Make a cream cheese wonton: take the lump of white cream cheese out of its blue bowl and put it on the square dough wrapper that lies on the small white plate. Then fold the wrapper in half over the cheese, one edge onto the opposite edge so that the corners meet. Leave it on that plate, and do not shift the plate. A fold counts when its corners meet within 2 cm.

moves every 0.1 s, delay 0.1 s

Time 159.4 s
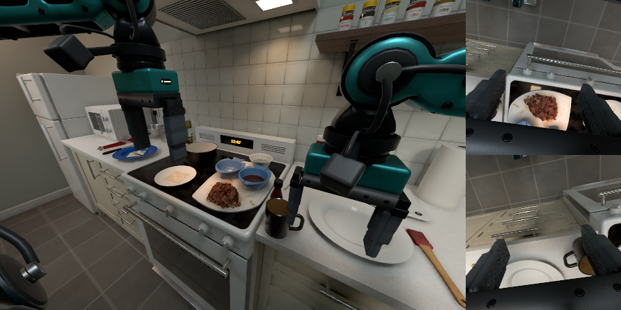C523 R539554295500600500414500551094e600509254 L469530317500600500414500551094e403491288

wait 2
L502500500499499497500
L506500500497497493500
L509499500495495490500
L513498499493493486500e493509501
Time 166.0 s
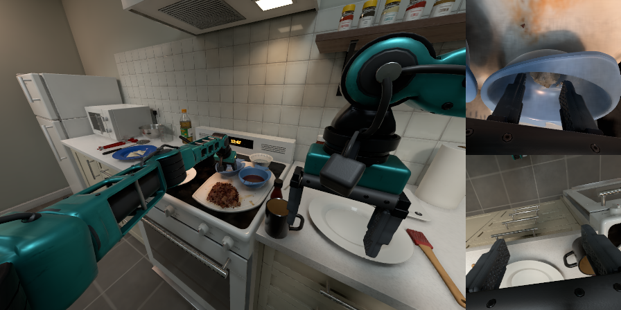C523 R539554295500600500414500551094e600509254 L499599428519586547407501537045e462547334

hold
hold
L499501500500500500497
L499501500500500500496
L499501500
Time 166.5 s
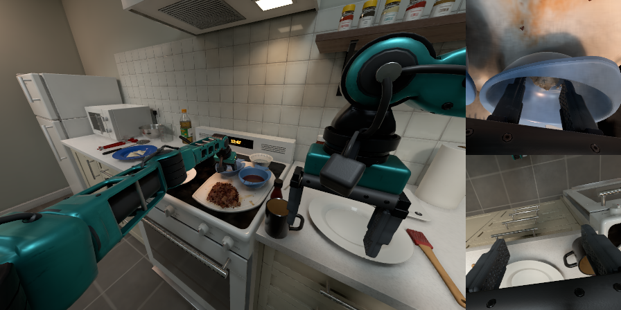C523 R539554295500600500414500551094e600509254 L499600428519586547407501537043e462547334

L500501501500500500497
L499501501
L500501500500500500497
L499501500
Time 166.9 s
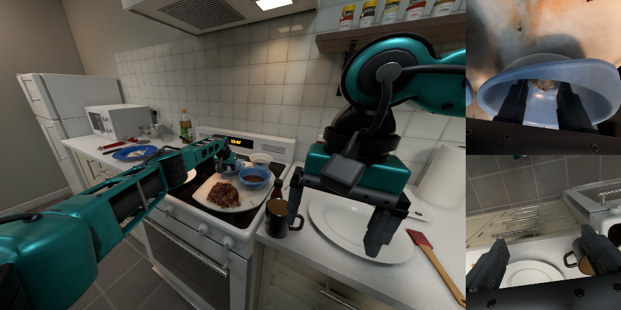C523 R539554295500600500414500551094e600509254 L499600428519586547407501537038e463547334

L499501500501500500497
hold
L500501500500500500497
hold
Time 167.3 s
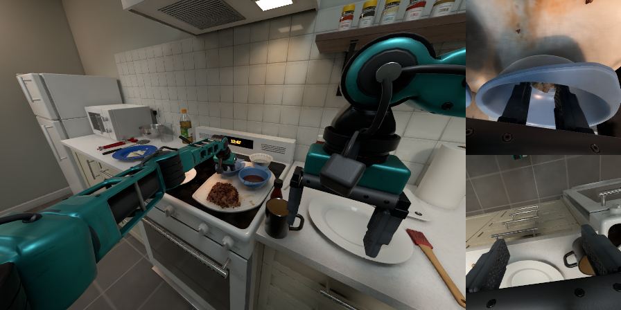C523 R539554295500600500414500551094e600509254 L499601428519586547407501537032e461548334

hold
L499493500
L499485500e496489503
L499478499499500501500
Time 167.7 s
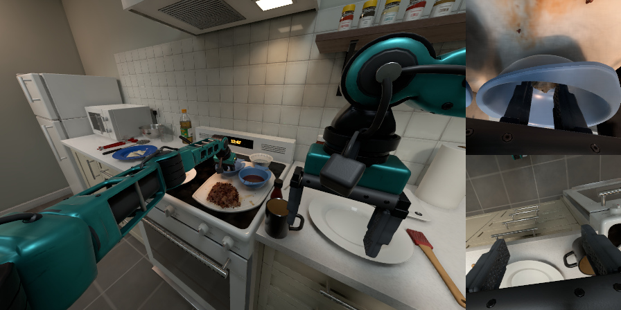C523 R539554295500600500414500551094e600509254 L499600428519586547407501537029e461547334

L499474496498500501500
L497469493497500502500
L492467492496500502500
L479472492497500501500
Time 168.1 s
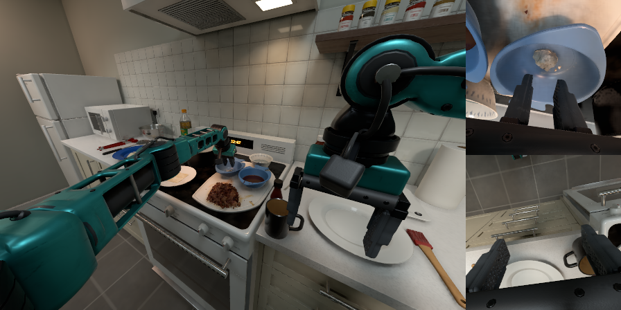C523 R539555295500600500414500551094e600510254 L498589427518588545407500537029e458541334

L465481492498500501500
L454491493
L451497493
L449501493
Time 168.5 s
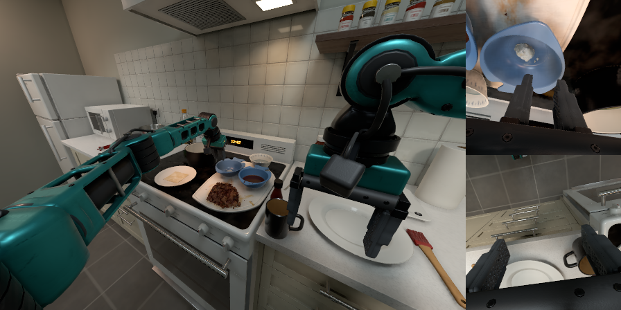C523 R540555295500600500414500551094e600510254 L484580423516589542407500537029e444538334

Re500501500 L449501494e462499489
L450501494
L450500493
L451502493
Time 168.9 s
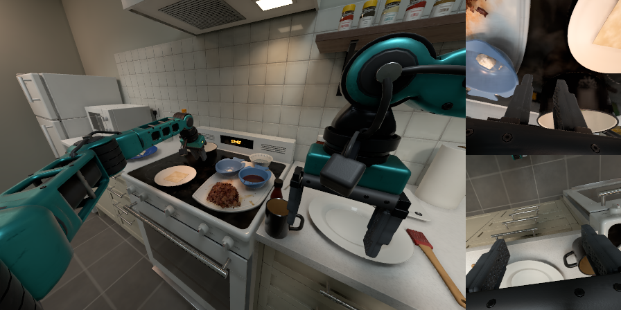C523 R539554295500600500414500551094e600510254 L462579420516589542407500537029e426538329

L451505494
L453510494
L455513494
L458515495
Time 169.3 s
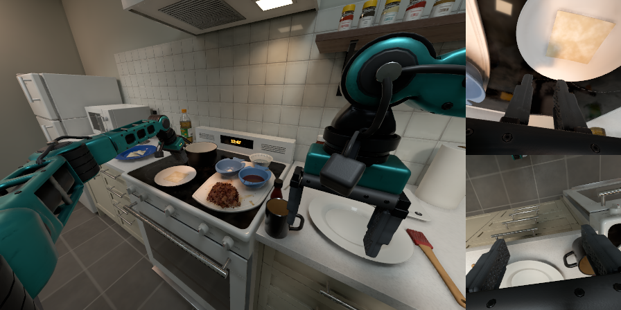C523 R539554295500600500414500551094e600510254 L440582417517589542407500537029e415539323

L463514496
L471512496
L480508497
L490504499
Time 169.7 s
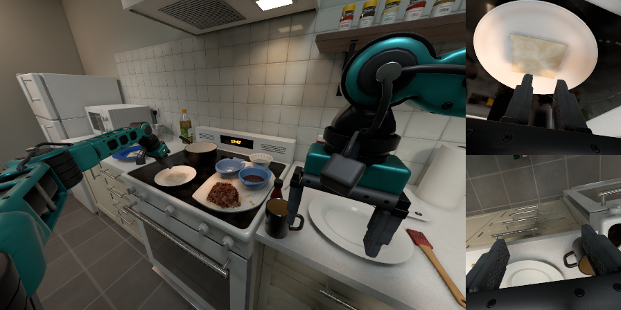C523 R539554295500600500414500551094e600510254 L424588415517589542407500537029e409541319

hold
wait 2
L500500500
hold
L505498500499500500516
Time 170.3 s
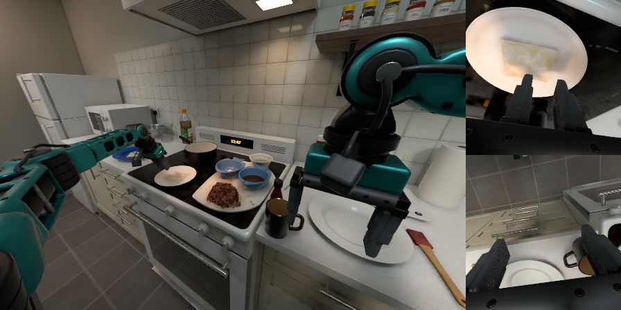C523 R539554295500600500414500551094e600510254 L422589415516589542407500537029e409541318

L514495500
L525491500
L535487500499500501500
L542485500498500501500e512493509
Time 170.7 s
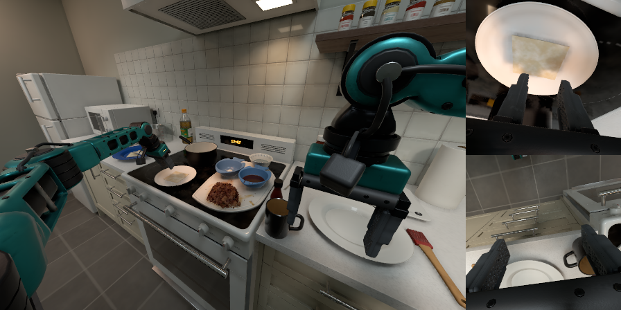C523 R539554295500600500414500551094e600509254 L428587415517590541407500537044e410541319

L546484500498500501500e516491511
L547485499498500501500
L549488500498500501500
L550491500498500500500
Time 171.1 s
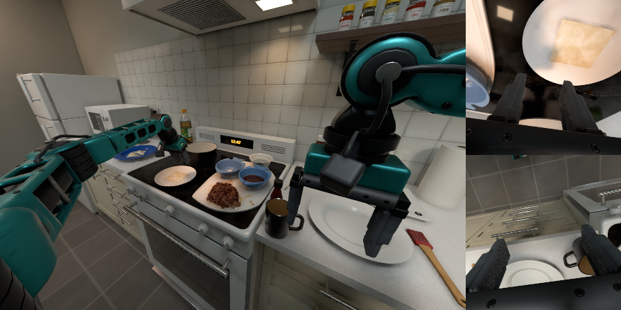C523 R539554295500600500414500551094e600510254 L447580415515591539407500537045e417538324

L550494500498500500500
L550497500498500501500
L550499500497500501500
L548500500497500501500
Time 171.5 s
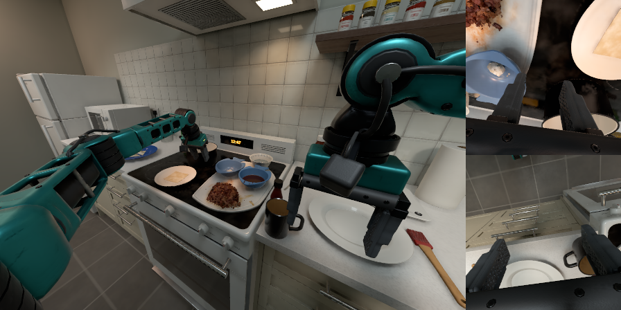C523 R539554295500600500414500551094e600510254 L469577415514592536407500537045e429537330

L544500500498500501500e535495507
L536500499e528494505
L527499500499500500500
L516500500
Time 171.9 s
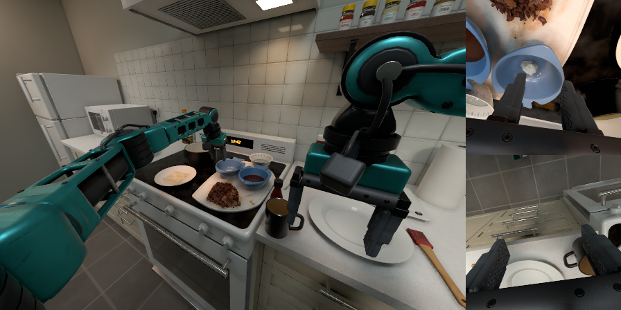C523 R539554295500600500414500551094e599509254 L488577415513594533407500537045e444535334

L507500500
hold
hold
hold
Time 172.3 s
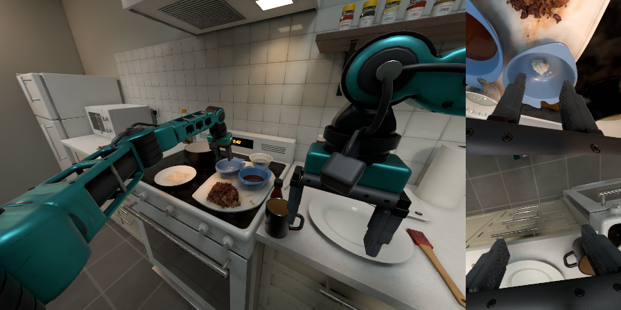C523 R539554295500600500414500551094e600509254 L493577415513594532407500537045e449534334

L504505509503500499500
L508510518507500497500
L511513524509500495500
L511515525510501495500
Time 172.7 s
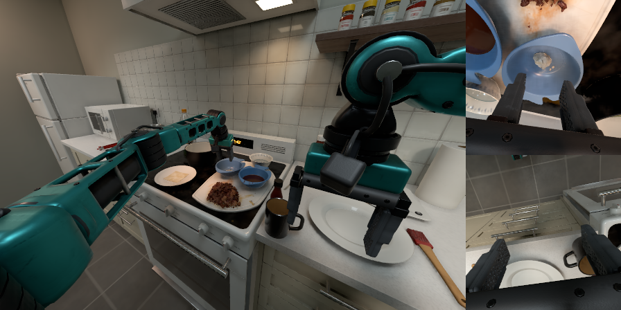C523 R539554295500600500414500551094e600509254 L495580420516591538407501537045e451536334

L510518521509501496500
L507521515506500497500
L503523509503500498500
L502523504
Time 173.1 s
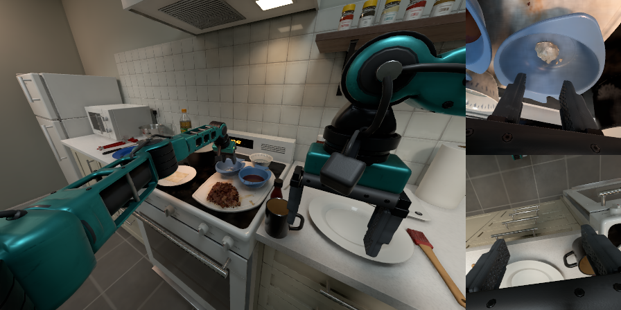C523 R539554295500600500414500551094e600509254 L499588428521586547407502537045e457541334

L501522502
L501521501
L500517501
L500513500
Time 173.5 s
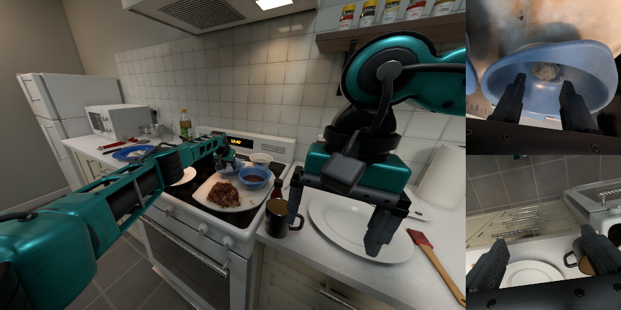C523 R539554295500600500414500551094e600509254 L499598429521585547407502538045e461546334

L500506500
hold
hold
L499501500500500500497
L499501500500500500496
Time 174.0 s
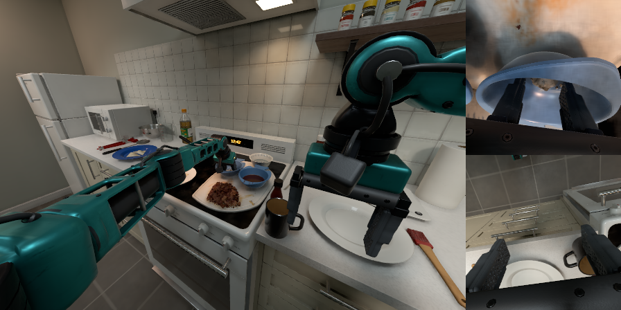C523 R539554295500600500414500551094e600509254 L499600429521585548407502538045e462547334

L500501500
L500501500500500501497
hold
L500501500501500500497
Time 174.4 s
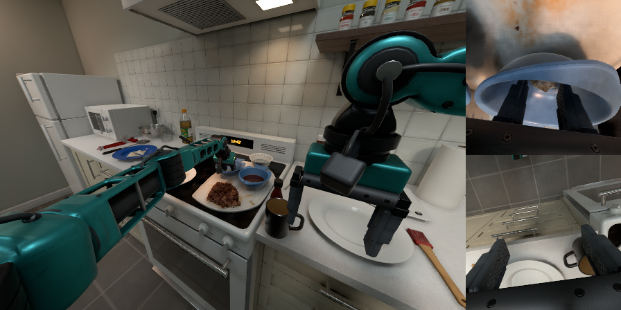C523 R539554295500600500414500551094e600509254 L499600429521585548407502538038e462547334

L499501500
L499502500500499500497
hold
L501500500500500501497
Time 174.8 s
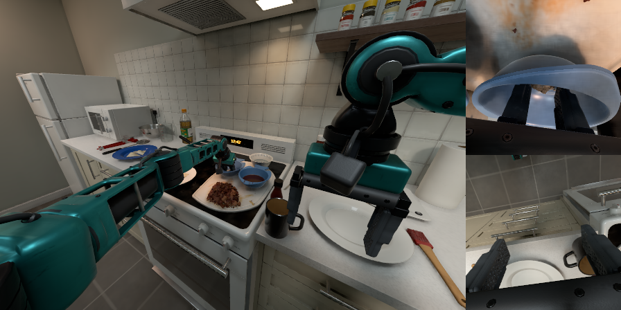C523 R539554295500600500414500551094e600509254 L498601429520585548407501537032e461548334

hold
L500500501500500500497
hold
L500499500
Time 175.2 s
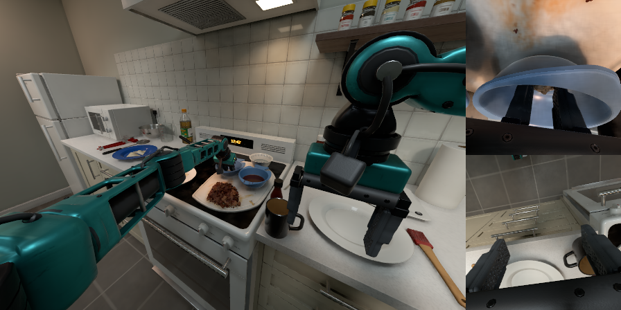C523 R539554295500600500414500551094e600509254 L499601429520585548407501537028e462548334

hold
hold
L500495500
L500490500
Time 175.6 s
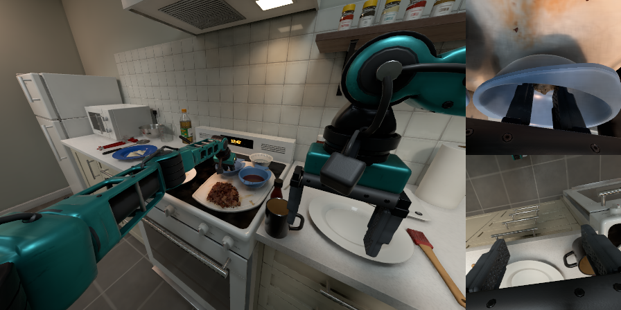C523 R539554295500600500414500551094e600509254 L499601429520585548407501537027e462548334

L499486499
L499484498
L499483498
L499485498
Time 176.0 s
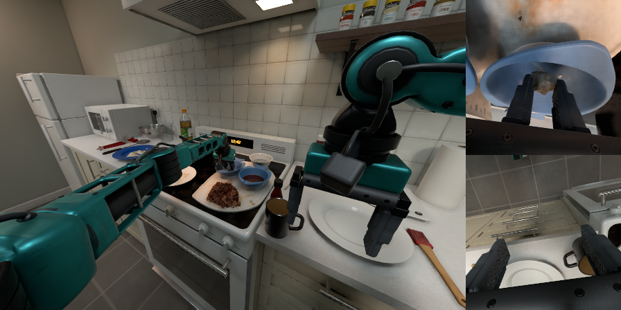C523 R539554295500600500414500551094e600509254 L498595429520585548407501537027e459545334

L500491498
hold
hold
hold
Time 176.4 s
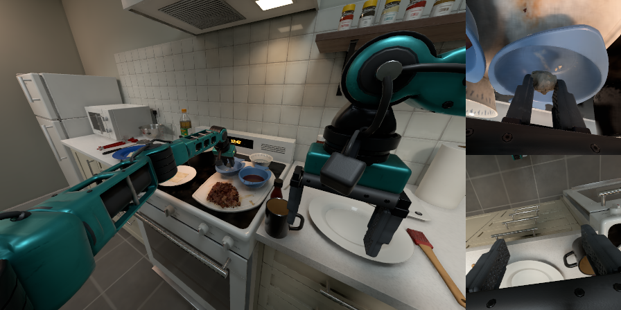C523 R539554295500600500414500551094e600509254 L498591428520585548407501537027e456544334

L499490498499500501500
L496479495498500501500e495485502
L487474492497500501500
L476476490497500502500
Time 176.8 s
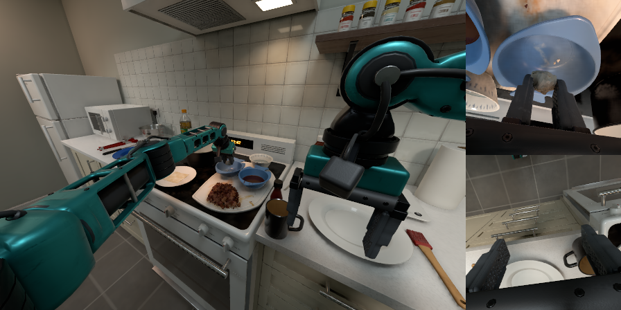C523 R539556295500600500414500551094e600511254 L497587426519586547407501537027e455543334

L462486490497500502500
L453495490
L448500490
L447500490499501500500
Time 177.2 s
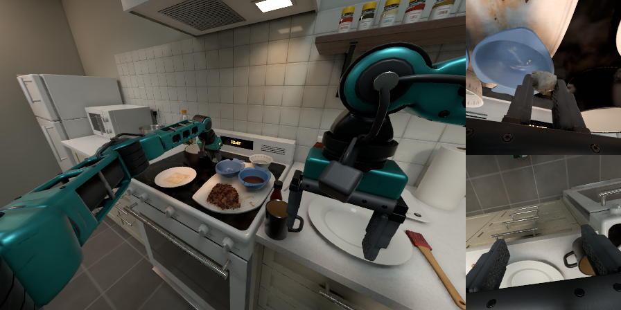C523 R539556295500600500414500551094e600510254 L479581422517588544407500537027e440540333

L448500490
L449500490499500500500
L448503489
L448504490499500500500
